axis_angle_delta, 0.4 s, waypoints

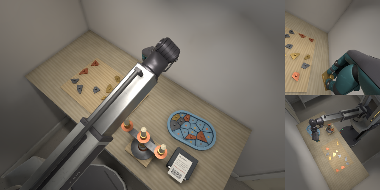R 738 184 343, 0 0 -100, 29 96 0, 9, tips 15 36 122, 24 61 123, 7 58 123, -8 30 72, -18 31 65. Base. Camera 383 -183 971, 32 37 -87, 76 -65 1

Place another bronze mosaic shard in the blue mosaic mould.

position: -0.1 0.1 0.0; rotation: -0.95 0.05 0.30 0.1; gripper: 0.0; thumb: 0.0 0.3 -0.1; index: 0.0 0.0 0.0; middle: 0.0 -0.3 -0.1; ring: 0.0 0.0 0.0; little: 0.1 0.0 0.1
base: 0.5 -2.2 0.0
